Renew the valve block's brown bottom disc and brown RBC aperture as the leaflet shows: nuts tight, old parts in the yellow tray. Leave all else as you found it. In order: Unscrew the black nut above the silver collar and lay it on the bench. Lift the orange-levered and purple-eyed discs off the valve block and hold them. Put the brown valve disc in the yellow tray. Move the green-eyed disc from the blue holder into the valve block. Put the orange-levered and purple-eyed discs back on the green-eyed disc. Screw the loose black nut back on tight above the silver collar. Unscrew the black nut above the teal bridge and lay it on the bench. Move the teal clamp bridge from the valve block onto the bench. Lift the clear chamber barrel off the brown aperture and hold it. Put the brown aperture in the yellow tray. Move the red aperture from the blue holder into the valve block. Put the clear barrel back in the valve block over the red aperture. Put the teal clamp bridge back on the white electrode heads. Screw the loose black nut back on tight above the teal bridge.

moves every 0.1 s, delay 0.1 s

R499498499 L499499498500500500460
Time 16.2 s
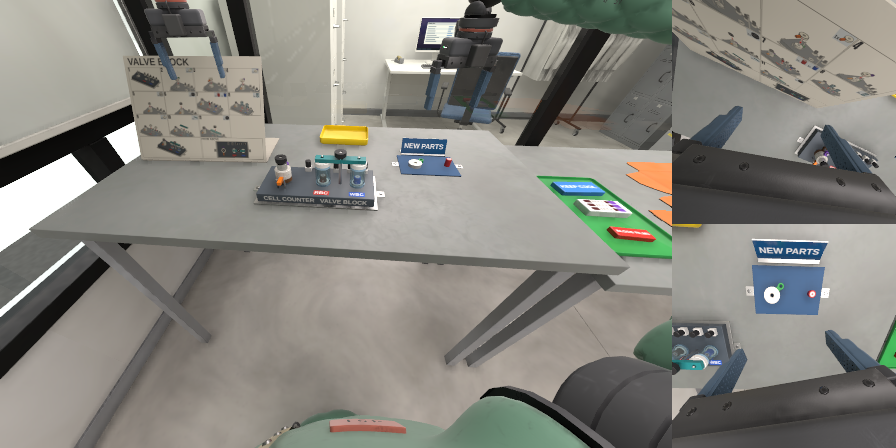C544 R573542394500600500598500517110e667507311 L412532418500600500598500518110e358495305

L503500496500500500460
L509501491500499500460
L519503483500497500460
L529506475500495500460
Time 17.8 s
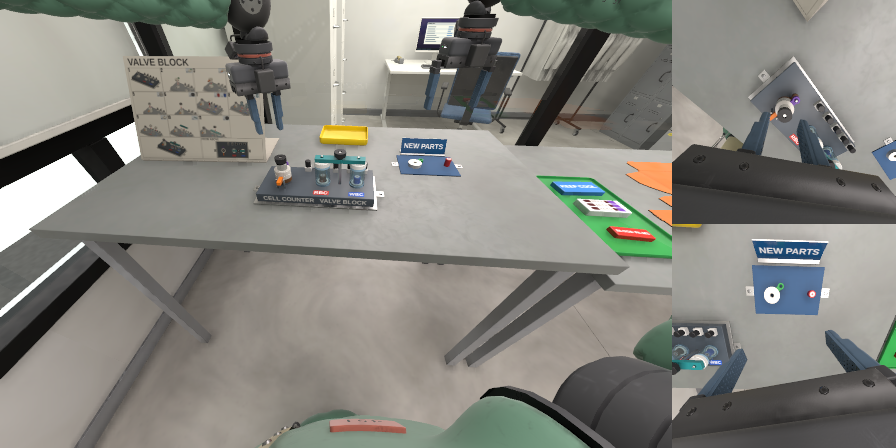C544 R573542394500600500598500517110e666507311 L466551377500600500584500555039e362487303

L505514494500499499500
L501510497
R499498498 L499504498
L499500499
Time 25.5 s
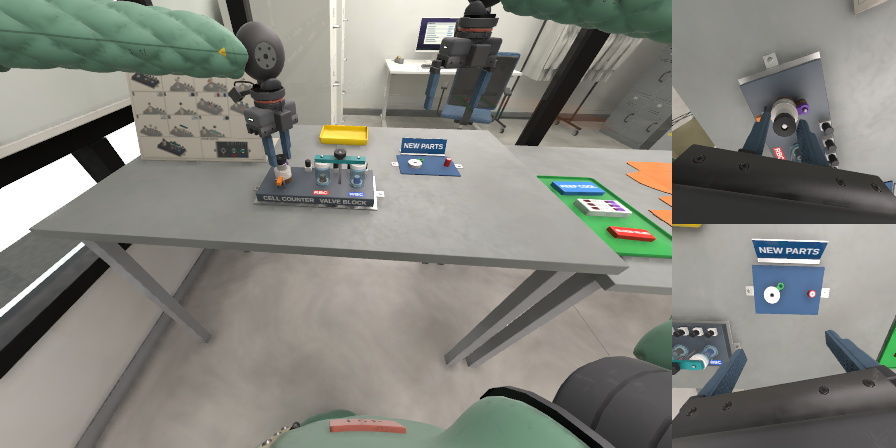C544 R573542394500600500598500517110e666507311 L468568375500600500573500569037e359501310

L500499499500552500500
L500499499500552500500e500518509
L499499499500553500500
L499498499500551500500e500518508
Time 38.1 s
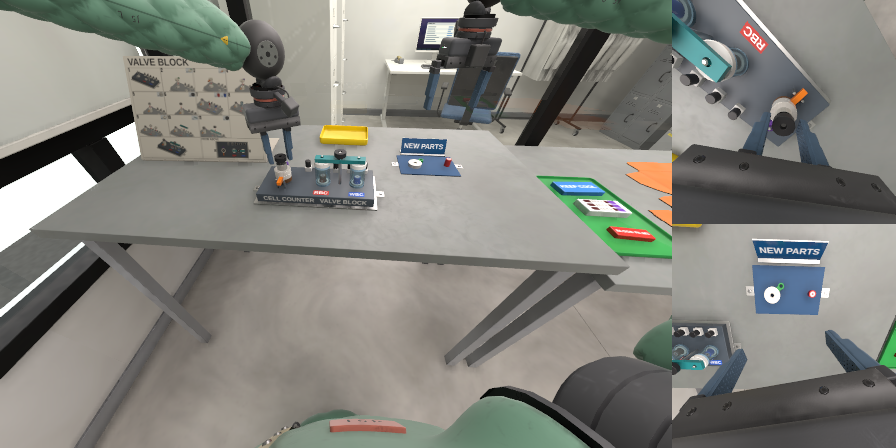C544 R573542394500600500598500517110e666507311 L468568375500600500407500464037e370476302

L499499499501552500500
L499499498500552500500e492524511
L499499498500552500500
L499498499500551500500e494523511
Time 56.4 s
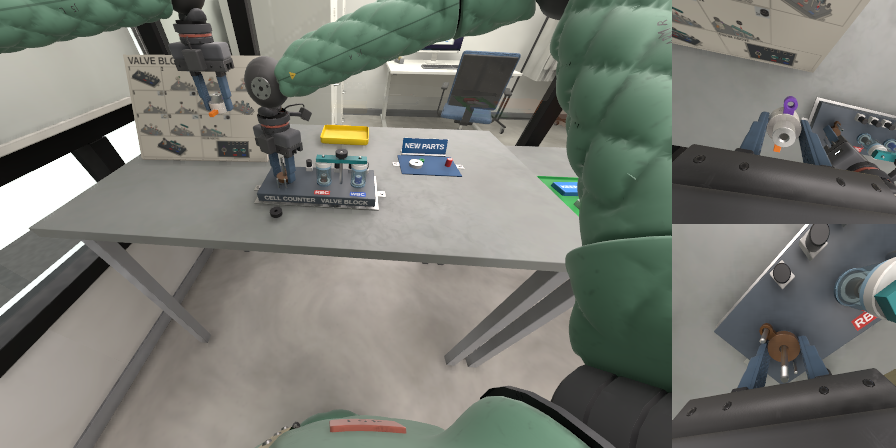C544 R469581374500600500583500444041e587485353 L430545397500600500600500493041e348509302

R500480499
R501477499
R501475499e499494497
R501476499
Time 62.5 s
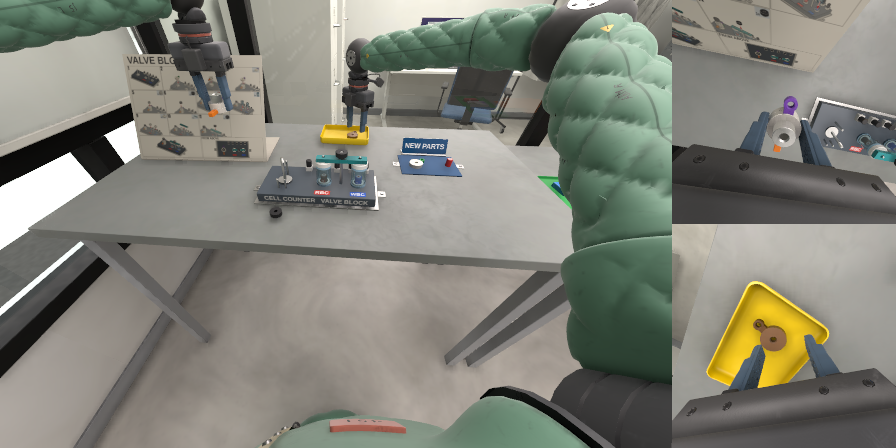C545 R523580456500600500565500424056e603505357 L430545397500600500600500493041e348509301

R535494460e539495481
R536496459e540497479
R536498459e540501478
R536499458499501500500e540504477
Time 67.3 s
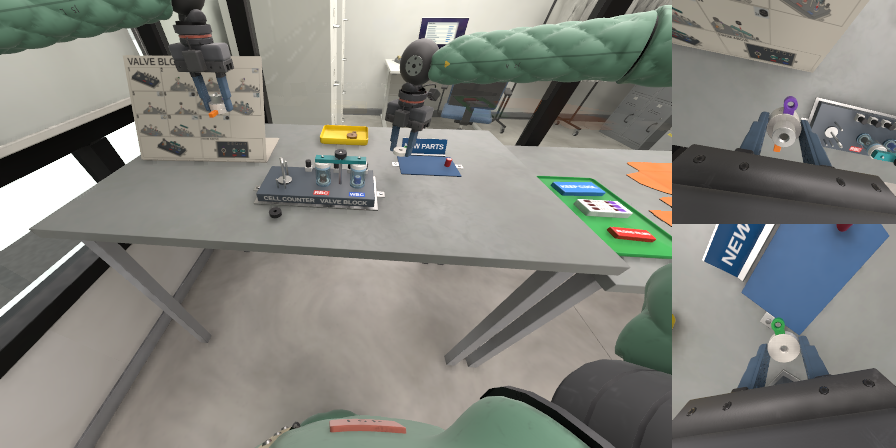C544 R548575401500600500573500432041e651505328 L429545397500600500600500493041e348510302

R453484483500488500500e468488521
R452485483500487500500e465488522
R452486483500487501500e465489521
R452487483500487501500e464491521
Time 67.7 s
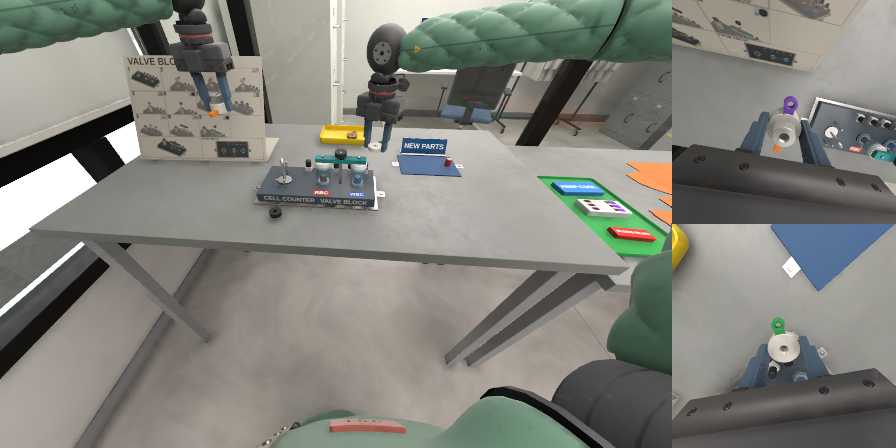C544 R528569395501600500584500446041e639498335 L429545397500600500600500493041e348509302

R453487483500487500500e462492520
R453487483500487500500e461493520
R452487483500487500500e460493519
R452489483500487500500e458493519
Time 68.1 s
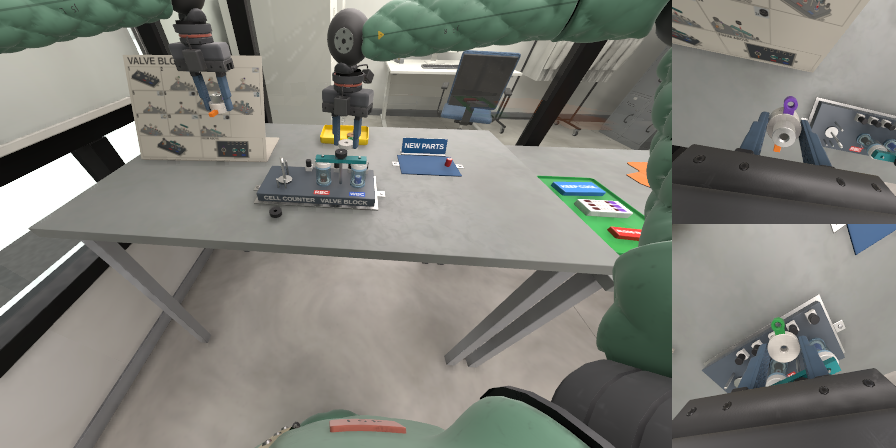C544 R505563387500600500594500467041e620491344 L429545397500600500600500493041e348509302

R452490483500488501500e458495517
R452490483500489501500e457496517
R453492483500491500500e456497516
R455496484500492500500e457499515
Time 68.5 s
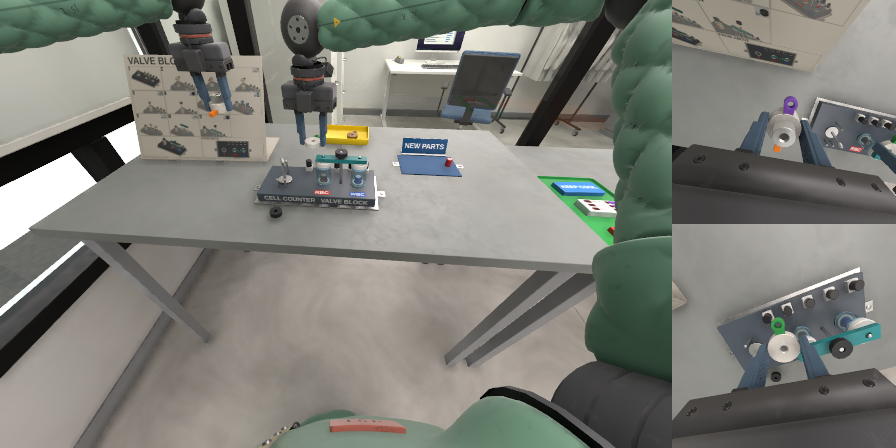C544 R486560381500600500598500482041e608488348 L430545397500600500600500493041e348509302

R461501485500493501500e461502513
R475506490500496501500
R488509494500498500500
R497509497
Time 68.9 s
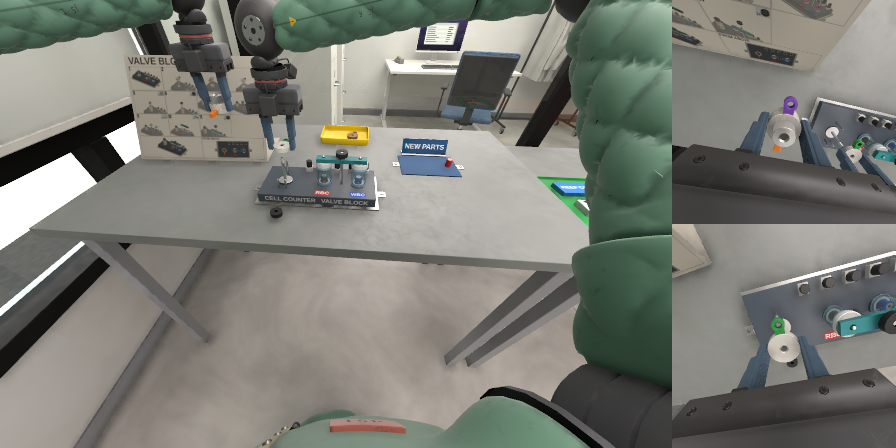C544 R470561375500600500600500491041e593486352 L430545397500600500600500493041e349509302

R500506499
R501502499500500501500
hold
hold
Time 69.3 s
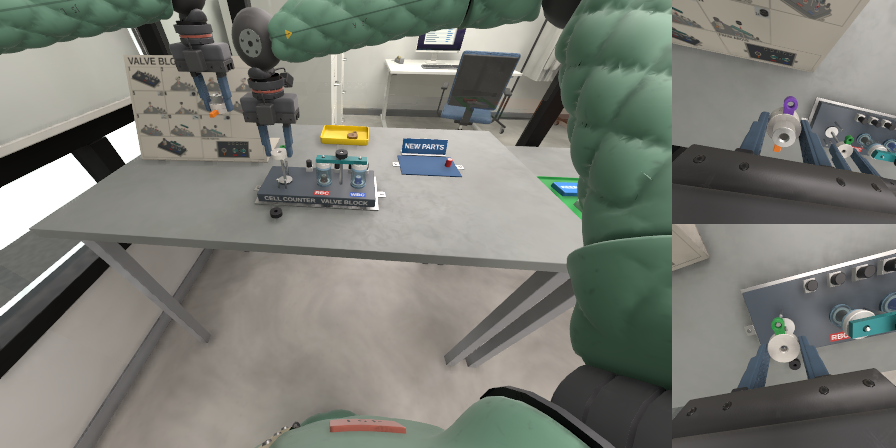C544 R468564374500600500600500492041e591488353 L430545397500600500600500493041e348509302

hold
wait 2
R502498500
R504498500
hold
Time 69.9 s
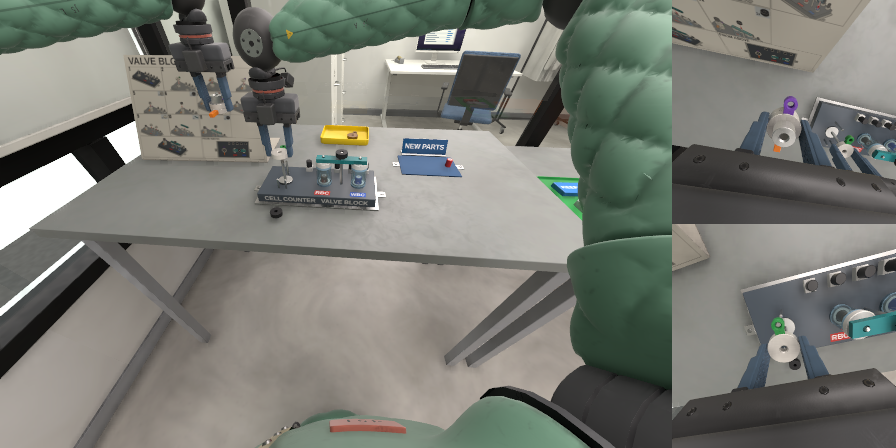C544 R469564374500600500600500492041e592488353 L430545397500600500600500493041e348509302

hold
hold
R501499499
R500501498
R500503498
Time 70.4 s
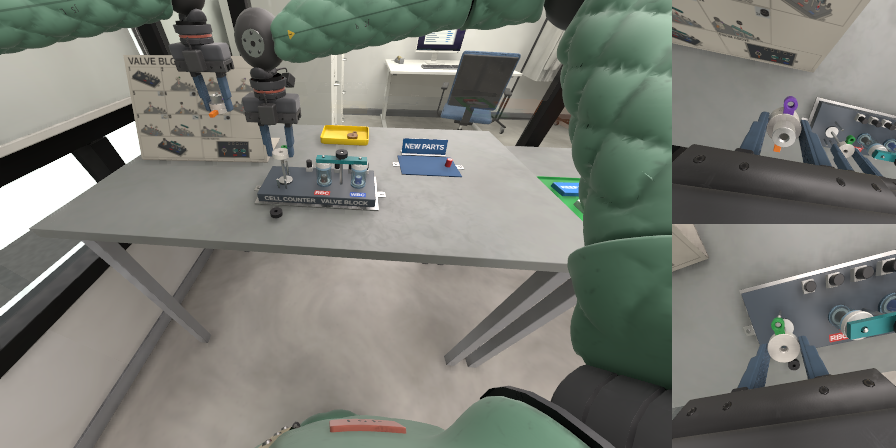C544 R469564374500600500600500492041e592488353 L430545397500600500600500493041e348509302

R501503499
R501504499
R501504499
R501504499
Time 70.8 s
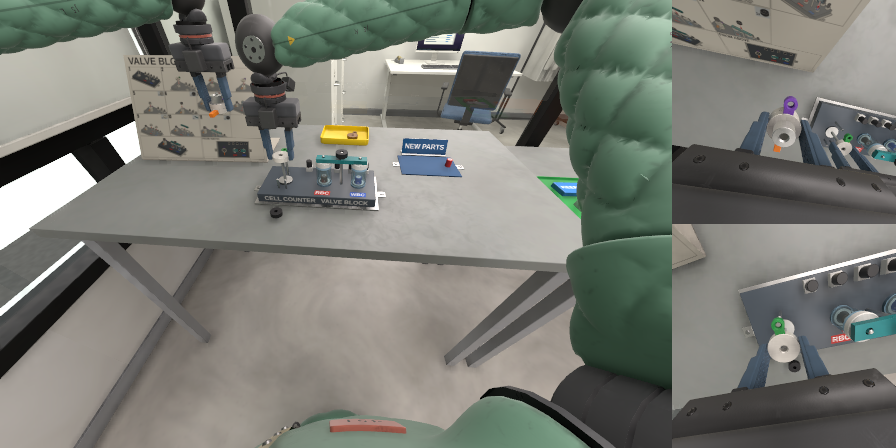C544 R469567374500600500600500492041e592489354 L430545397500600500600500493041e348509302

R501504499
R501504499
R501504499
R501503499
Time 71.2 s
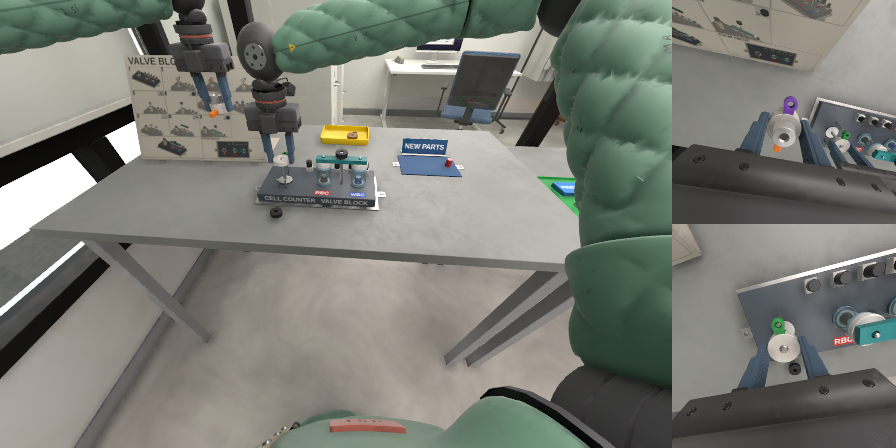C544 R469569374500600500600500492041e592490354 L430545397500600500600500493041e348509302

R501504499
R501505499
R501504499e495504503
R501503499
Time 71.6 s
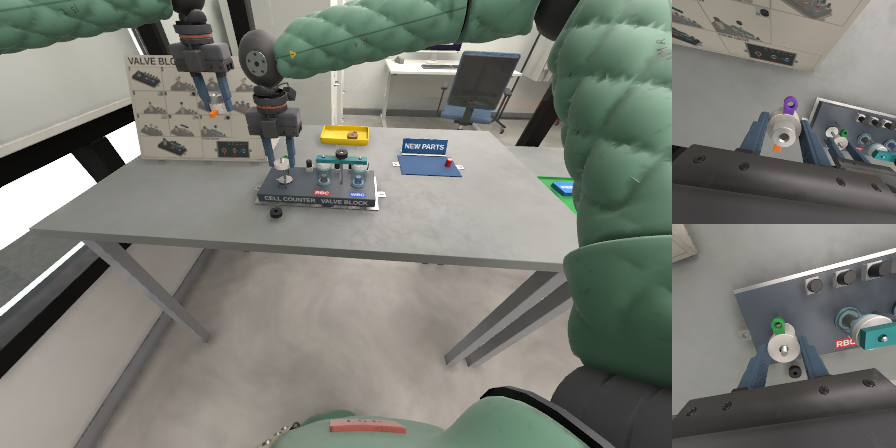C544 R469571374500600500600500492041e592491355 L430545397500600500600500493041e348509302

R501503499
R501504499
R501504499
R501503499
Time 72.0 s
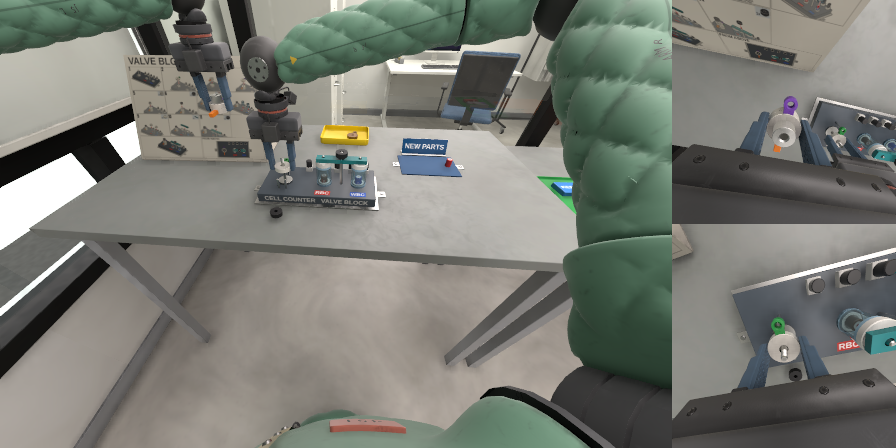C544 R469574374500600500600500492041e591491355 L430545397500600500600500493041e348509302

R501503499
R501504499
R501504499
R501504499
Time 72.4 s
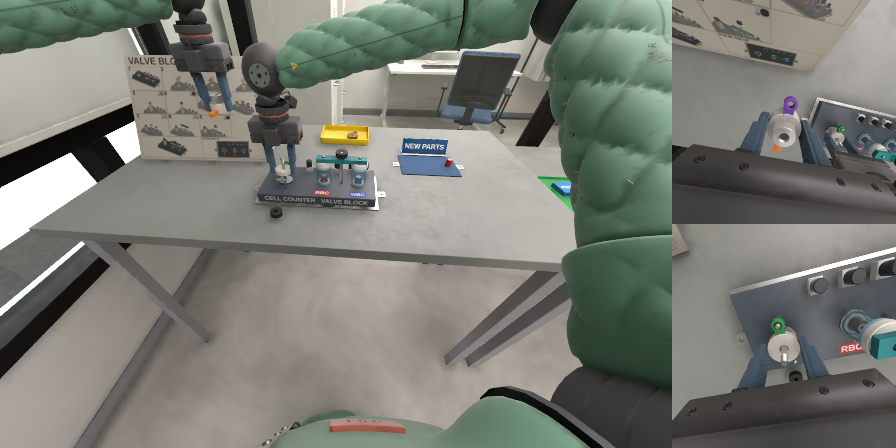C544 R469576374500600500600500492041e591493356 L430545397500600500600500493041e348509302

R501504499
R501504499
R501504499
R501504499
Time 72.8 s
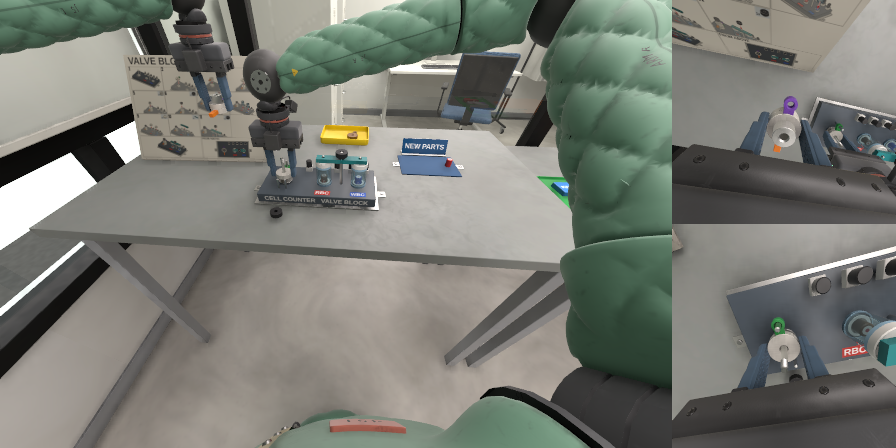C544 R469578374500600500600500492041e591494356 L430545397500600500600500493041e348509302

R501504499
R501503499
R501503499
R501503499
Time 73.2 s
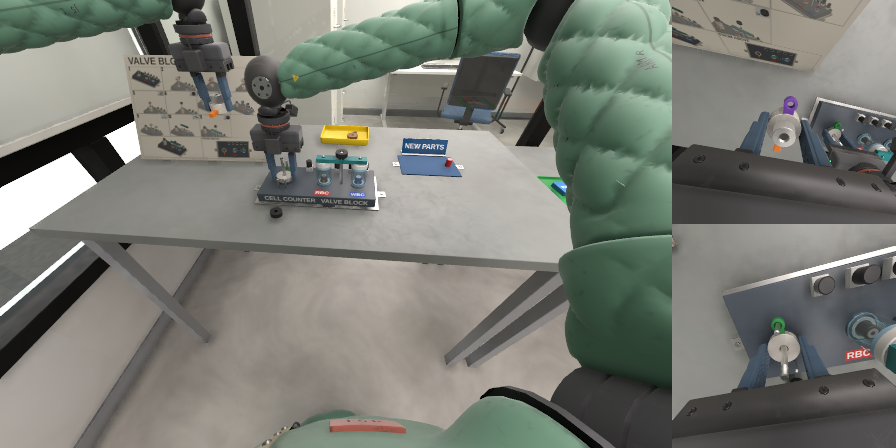C544 R469580374500600500600500492041e591495357 L430545397500600500600500493041e348509302

hold
hold
R501499499
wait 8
R501499499500500500515
hold
hold
hold
hold
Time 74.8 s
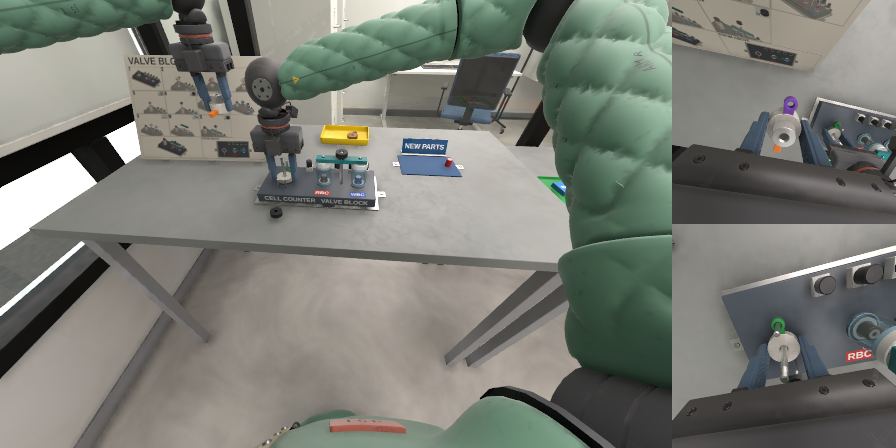C544 R469581374500600500600500492041e591495357 L430545397500600500600500493041e348509302

hold
hold
hold
R501496499
R501491499
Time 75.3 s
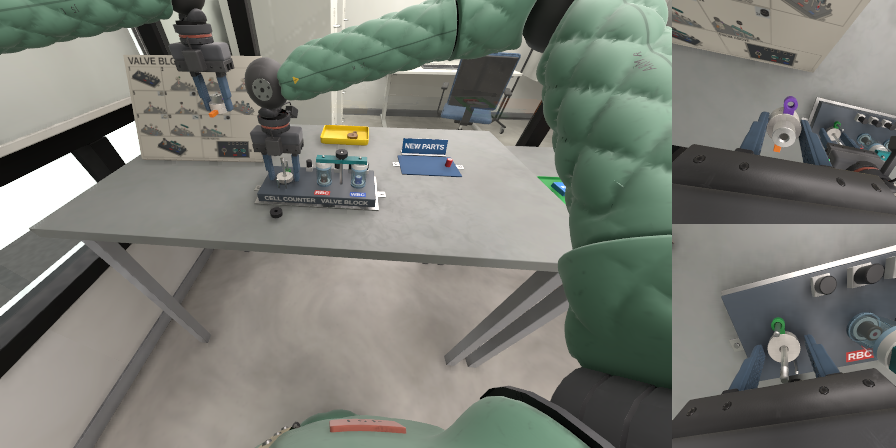C544 R469581374500600500600500492056e591495357 L430545397500600500600500493041e348509302

R501484500
R501473500
R501466499e499490495
R501466498
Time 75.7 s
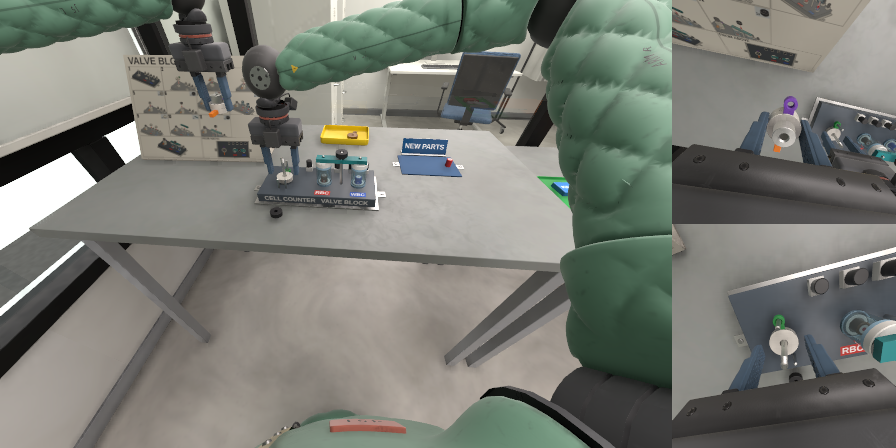C544 R469575374500600500600500492056e592493356 L430545397500600500600500493041e348509302

R504471497501501500500
R512478494500502500500
R523483490500503500500
R536486485500505500500e531497489
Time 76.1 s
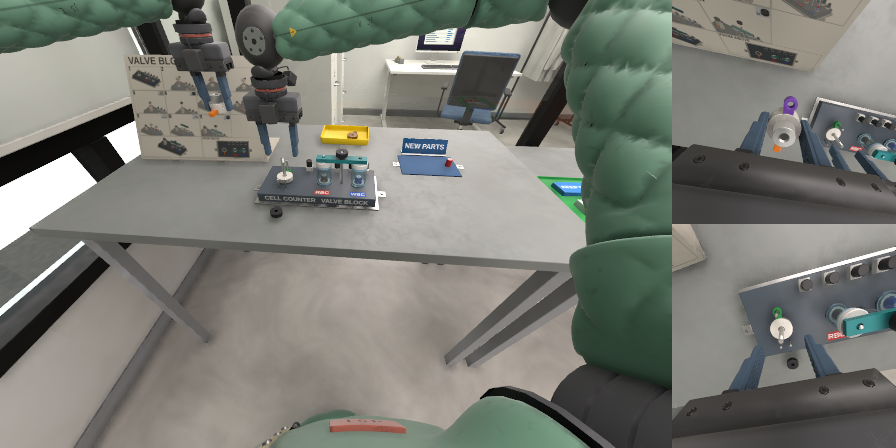C544 R471562373500600500600500491056e595488352 L430545397500600500600500493041e349509302

R545488480500507500500e539497485
R548490478500508500500e542499483
R547492478500508500500e542502482 L502498498
R546493478500509500500e542505481 L507500495
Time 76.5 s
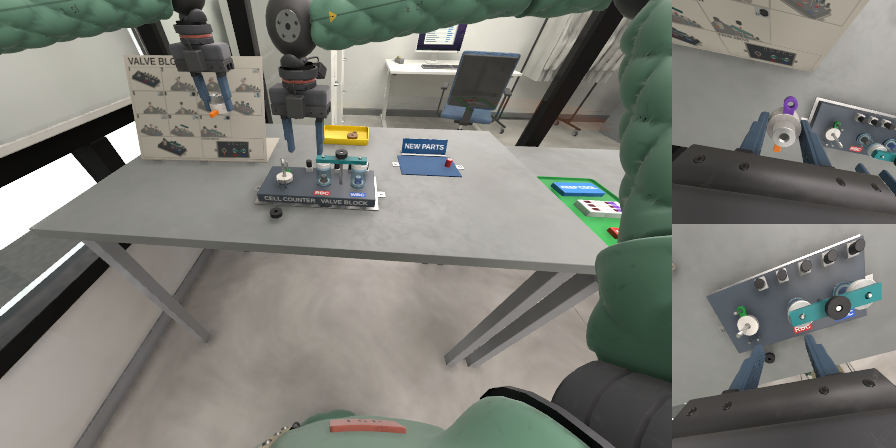C544 R491557365500600501598500480056e617485342 L430545397500600500600500493041e348510302

R548494478499510500500e543507479 L515502491
R547494479499510500500e542507477 L527504484
R548495479500510499500e542509476 L536507478
R547495478500510499500e541512475 L541508476
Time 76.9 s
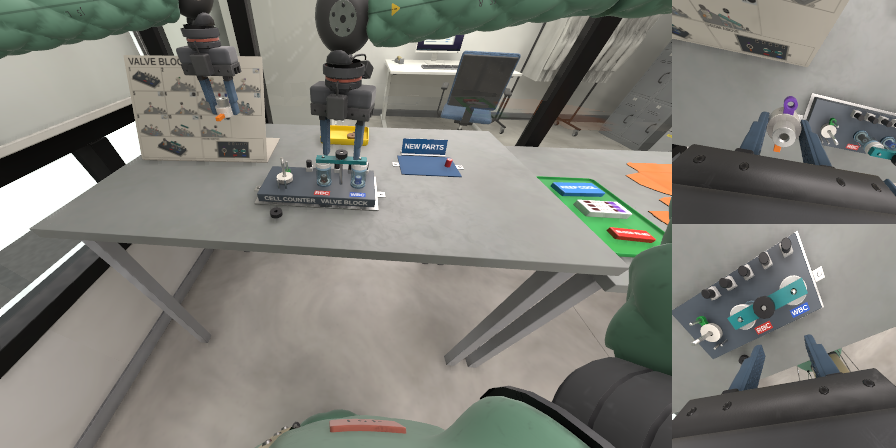C544 R509556357499600500595501467056e632486333 L436547394500600500600500493041e349509303

R548495478500510500500e543515472 L543510475
R547496479499510500500e542517471 L543512475
R546496479499509500500e539519470 L540514475
R546496479500508499500 L538517476
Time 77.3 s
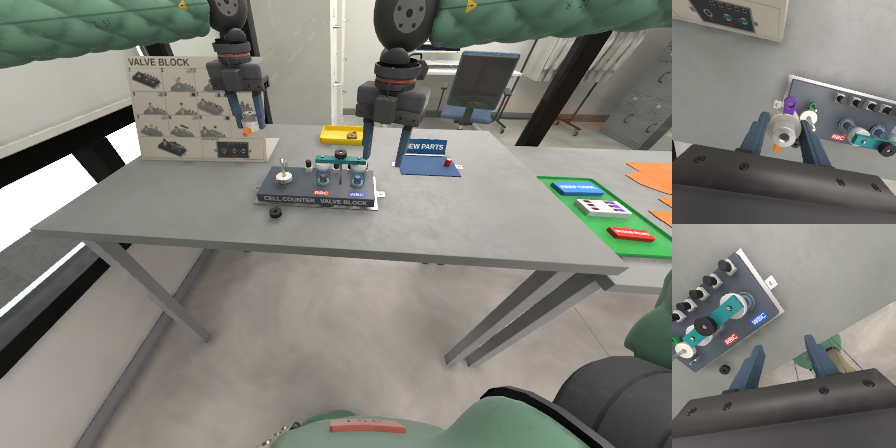C544 R531554347499600500588501452056e657494316 L456553382499600501600501493041e355508309

R541496480500506499500 L532518480
R532497484500504499500 L520518487
R523497488500503499500 L510517492
R512497493 L502510497
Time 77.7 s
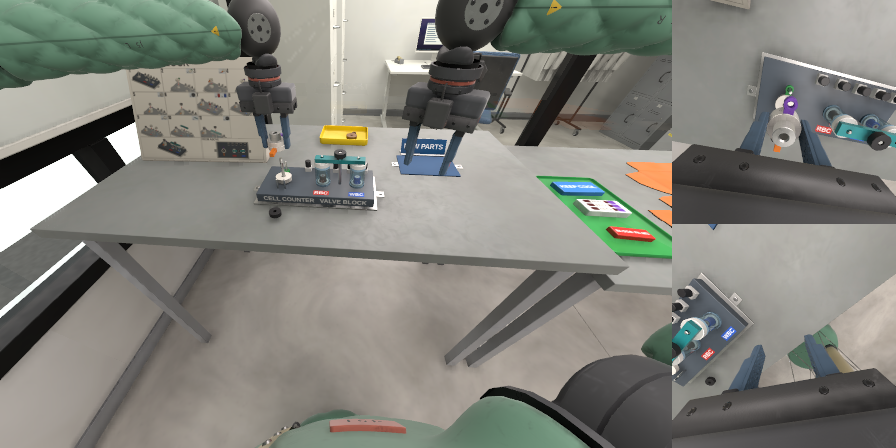C544 R548553340500600501583501445056e669504304 L468561375499600500600501493041e358511314

R505498496499501500500e504503496 L499505498
R502499497
hold
L500498499
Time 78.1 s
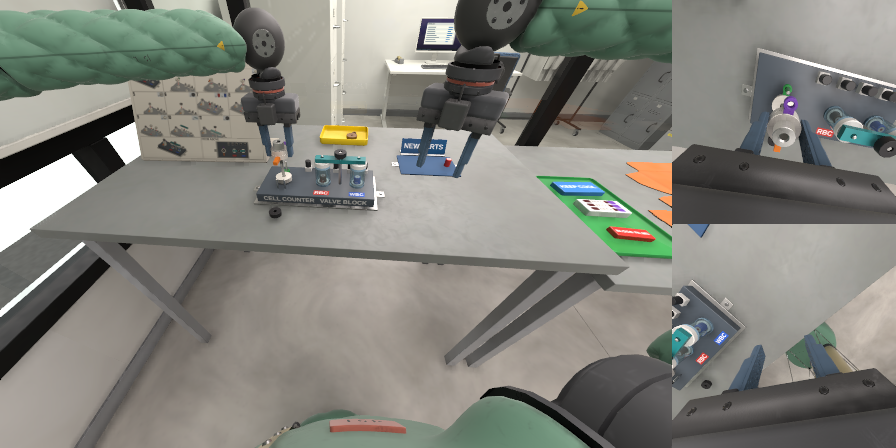C544 R551553338500600500583500444056e671504302 L468564375500600500600500493041e358512314

hold
hold
hold
R498498499 L498498499
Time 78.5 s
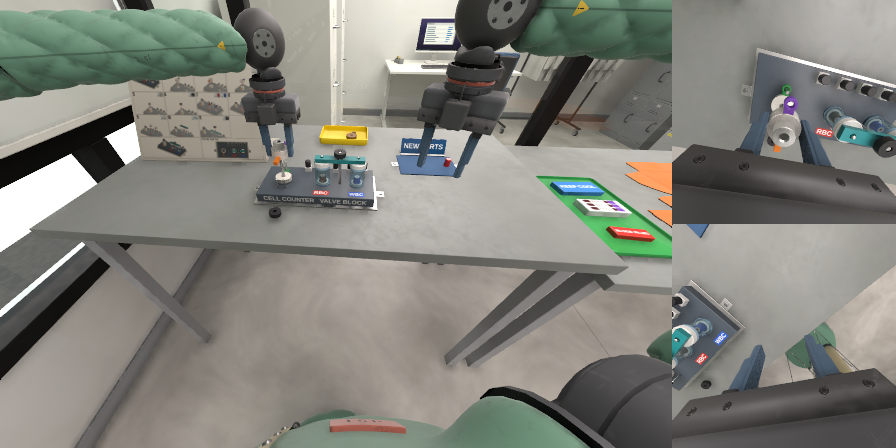C544 R551553338500600500583500444056e671504302 L469564375500600500600500493041e358512314

R497498499 L497498499
R497498499 L497498499
hold
hold
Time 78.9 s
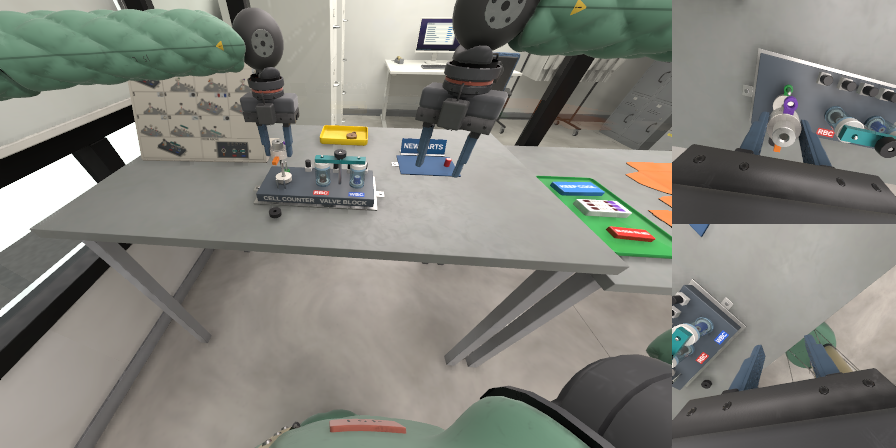C544 R550553339500600500583500444056e671504303 L468564375500600500600500493041e358512314

L500501498e503501503
L500503498e502502503
R499499498 L500506498e502505504
L499509499e501508504
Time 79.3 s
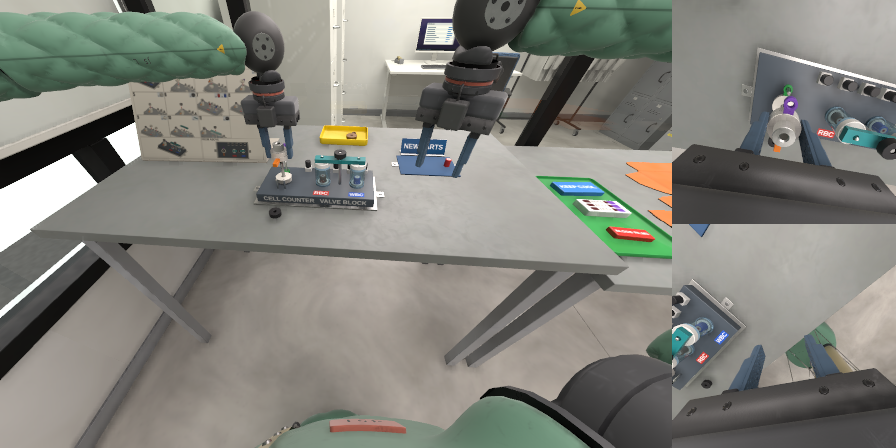C544 R550553338500600500583500444056e671504303 L468565375500600500600500493041e357512314

L499510499e501509504
R499498499 L499510499e501508504
L499509499
L499508499
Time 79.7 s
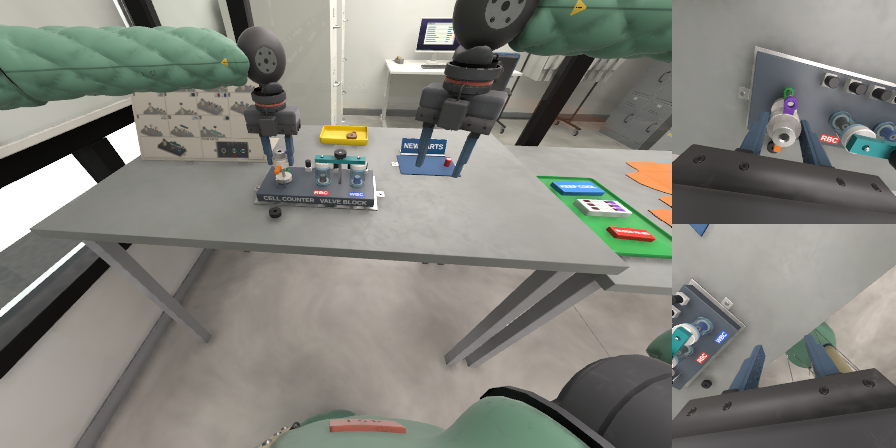C544 R550553338500600500583500444056e671504303 L468570375500600500600500493041e357514314

L499509499
L499509499
L500510499
L500509498
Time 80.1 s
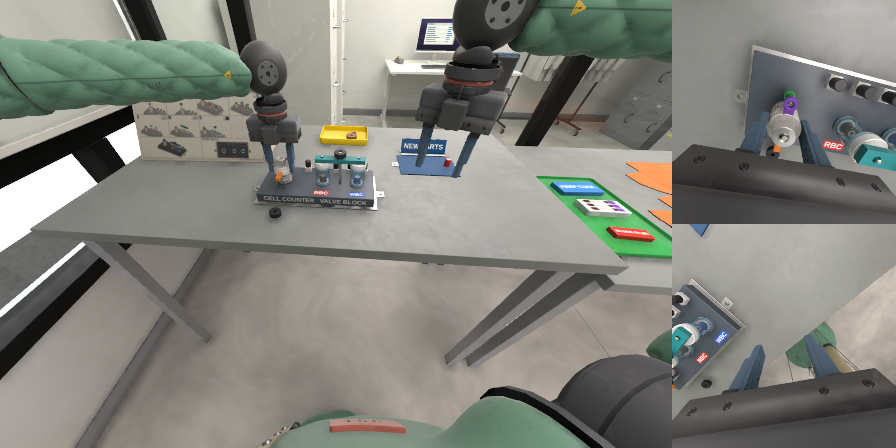C544 R550553338500600500583500444056e671504303 L468575375500600500600500493041e357516315

L499506498
L499503499
hold
hold
hold
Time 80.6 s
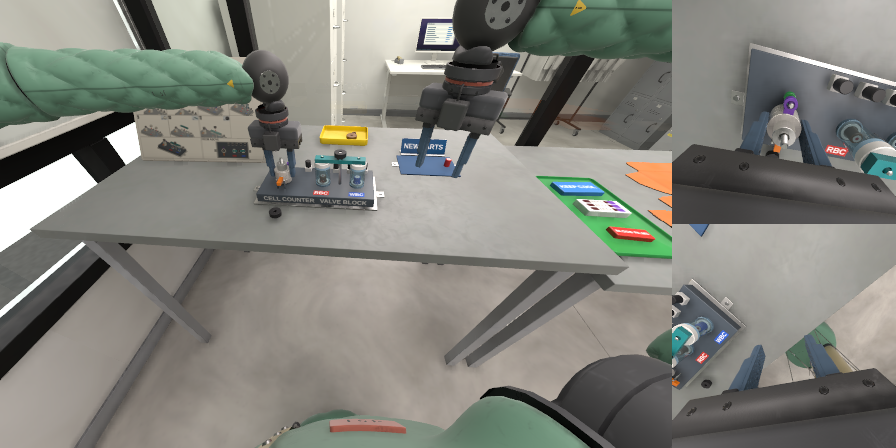C544 R550553338500600500583500444056e671504303 L468578375500600500600500493041e357518316

L499500499500500499516
hold
hold
L500499499500500500500
L500495499
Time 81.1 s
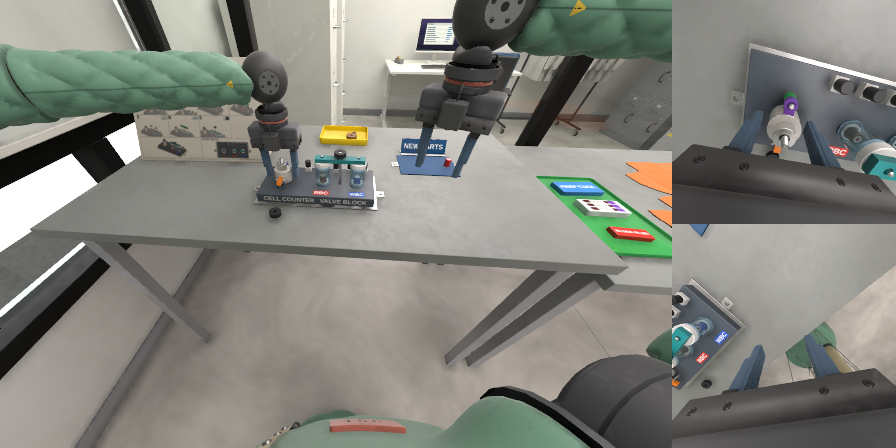C544 R550553338500600500583500444056e671504303 L468578375500600500600500493057e357518315

L500488499
L499478498e503490499
L499468498
L499466498500497500482
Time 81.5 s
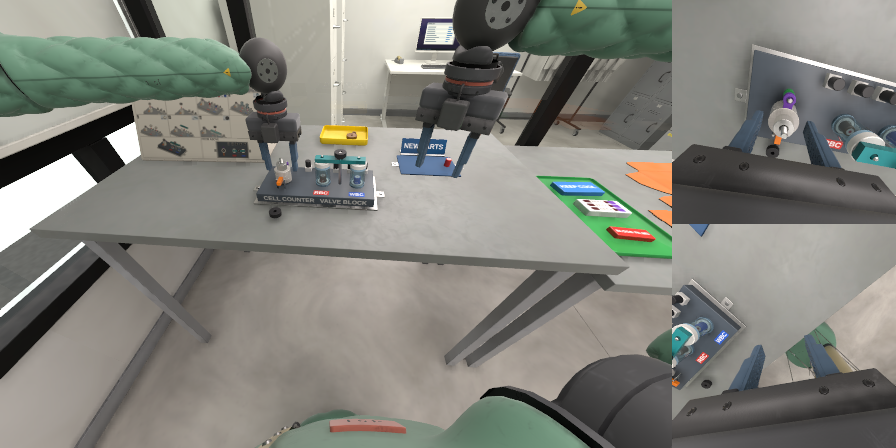C544 R550553338500600500583500444056e671504303 L468572375500600500600500493057e357515315

L499469496500490500500
L498480491500482500500
L498491485500475500500e498489494
L498500482500469500500e497490493
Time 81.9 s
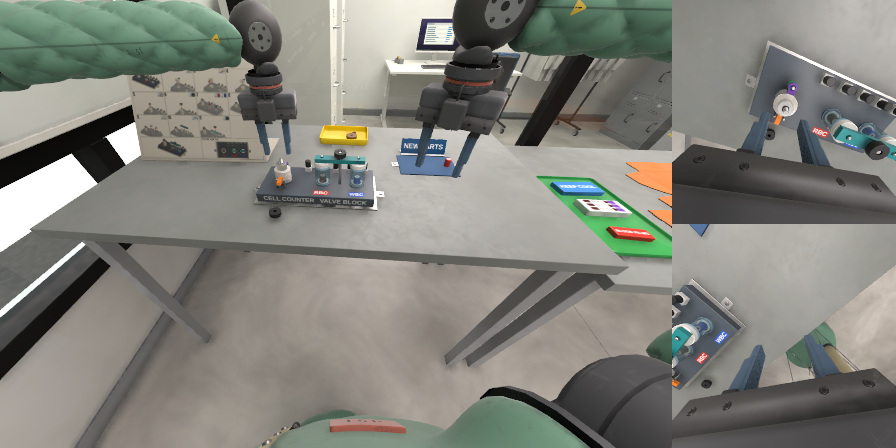C544 R550553338500600500583500444056e671504303 L468561371500600500598500518039e357508311

L498505482500466500500e497493494
L499507483500466500500e498496496
L498508485500465500500e498496496
L498508486500465500500e498495496
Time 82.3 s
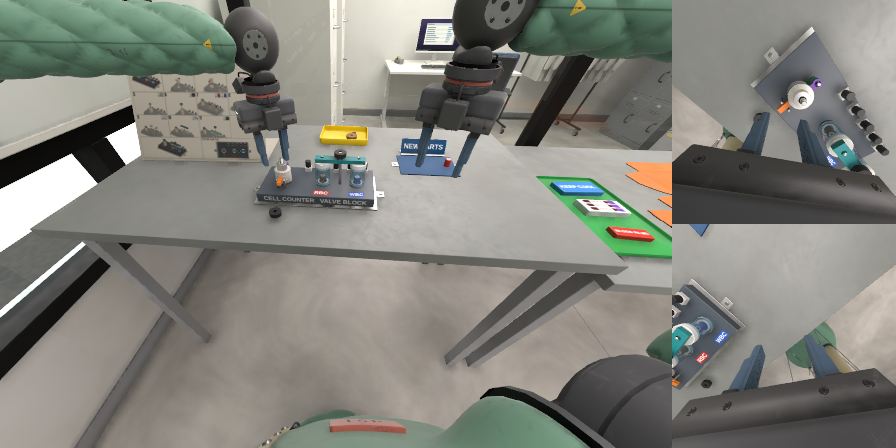C544 R550553339500600500583500444056e671504303 L467564365500600500581500559039e355505309

L498508486500465500500e498495496
L499508486500465500500e499495497
L498509486500464500500e499495496
L498508487500465500500e499494496
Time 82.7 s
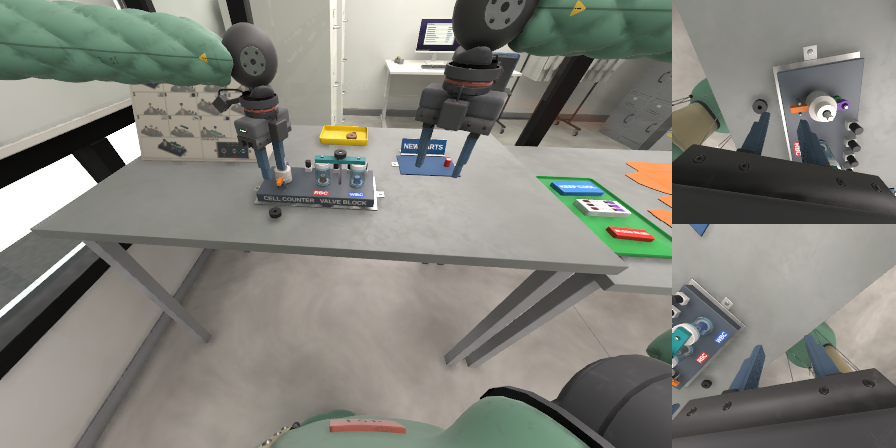C544 R550553339500600500583500444056e671504303 L467568360500600500540500592039e354501306

L498509487500465500500e500495497
L499509487500465500500e500494497
L499510486500465500500e499495497
L499512485500465500500e500495498
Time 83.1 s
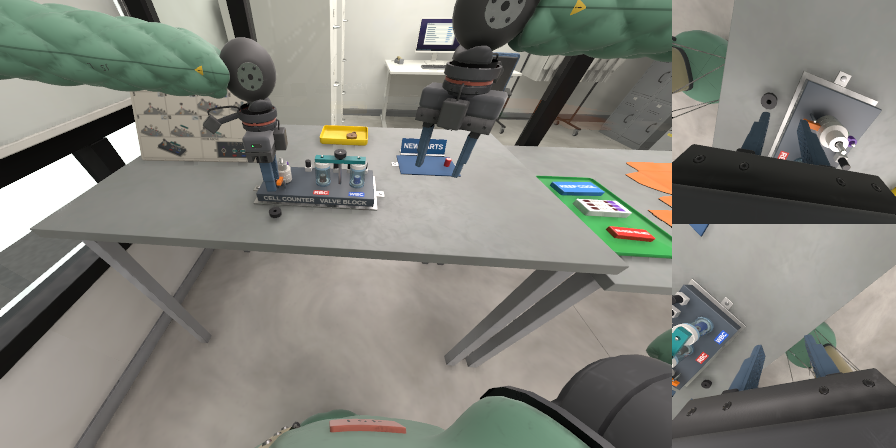C544 R550553339500600500583500444056e671504303 L467573354500600500487500599039e354497303

L498513485500466500500e500496498
L498514487501470500500e501498500
L498515491500478500500e501503503
L499513494500487500500e501503504
